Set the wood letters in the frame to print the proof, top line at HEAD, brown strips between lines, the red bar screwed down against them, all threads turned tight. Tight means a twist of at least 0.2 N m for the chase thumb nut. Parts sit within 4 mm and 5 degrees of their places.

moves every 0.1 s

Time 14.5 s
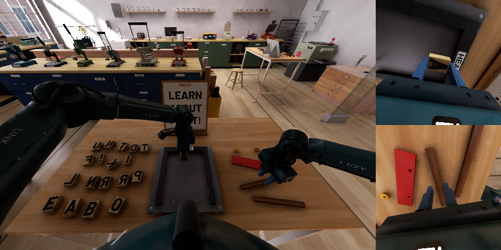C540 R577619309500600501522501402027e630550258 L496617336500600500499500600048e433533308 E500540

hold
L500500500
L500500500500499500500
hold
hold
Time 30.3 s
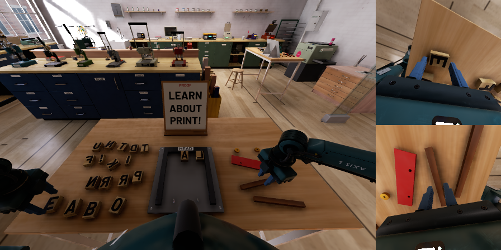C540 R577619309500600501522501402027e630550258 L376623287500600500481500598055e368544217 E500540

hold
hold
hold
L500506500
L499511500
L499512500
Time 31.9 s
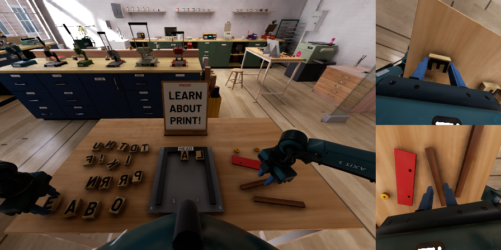C540 R577619309500600501522501402027e630550258 L376627287500600500481500598048e368542219 E500540

L505471502500497500500
L515472505500490500500
L527478510500482500500
L541486515500473500500
L551492519500467500500
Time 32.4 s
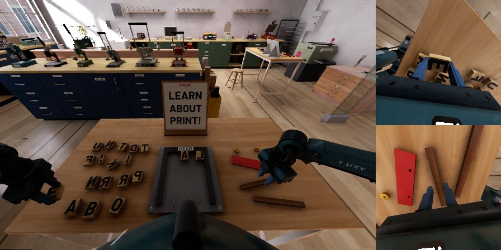C540 R577619309500600501522501402027e630550258 L385614291500600500461500592048e367541222 E500540

L555496521499464500500
L557499521500462499500
L557500521500462499500
Re500501500 L556500520500462500500e512490559
L556500520500462500500
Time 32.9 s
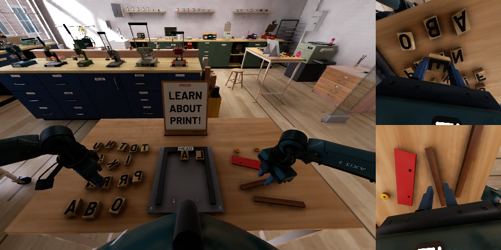C540 R577619309500600501522501402027e631550258 L419612304500600499408500540048e370536252 E500540

L556499521501462500500
L557500521500462500500
L557500521500462500500
L557500521501462500500e538498549
L556500521501462499500e544499545
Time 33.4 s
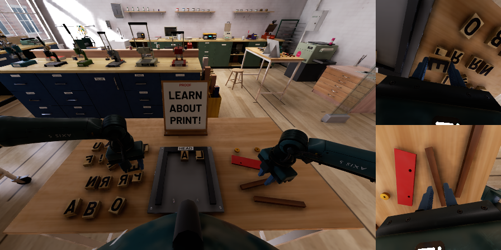C540 R577619309500600501522501402027e631550258 L447612315499600500403499476048e387534284 E500540

L556500521500462499500e546501540
Re500495501 L557500520500462500500
L557500521501462500500
L556500521501462500500
L555501520500463500500
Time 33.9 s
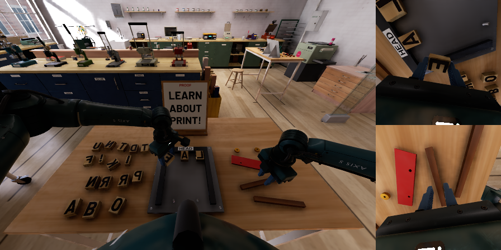C540 R577619309500600501522501402027e630549259 L482612328499600500449499414048e415536303 E500540

L554502520500464499500
L547505517501469499500
L537507514501476500500
L523510509501484500500
L511510505501492500500
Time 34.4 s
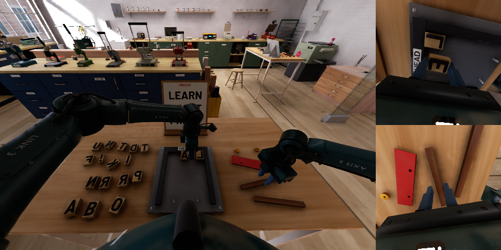C540 R577619309500600501522501402027e630549259 L504615336500600500499500400048e438541308 E500540

L503506502
L500502501
hold
L499500500
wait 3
L499499500
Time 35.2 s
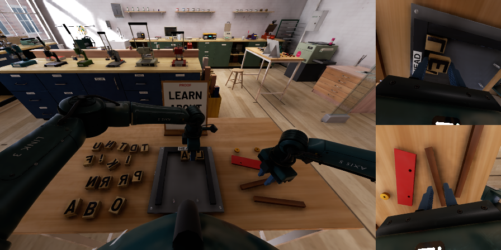C540 R577619309500600501522501402027e630549259 L505617337500600500501500400048e439542308 E500540

hold
hold
hold
L501508500
L501514500
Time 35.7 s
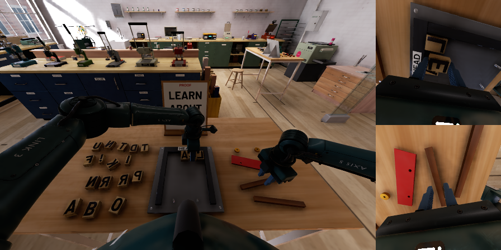C540 R577619309500600501522501402027e631549259 L505618337500600500501500400048e440542308 E500540

L500516500
L500514500
L500511500
L500507500
L500504500
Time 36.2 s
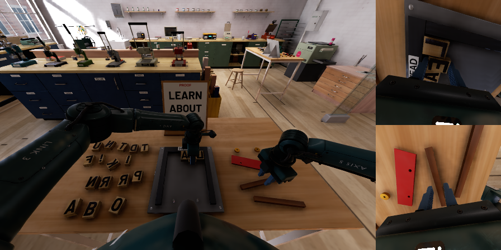C540 R577619309500600501522501402027e630549259 L505625337500600500501500400048e441546308 E500540

L500502500500500500510
L500501500500500500507
hold
hold
L500499500
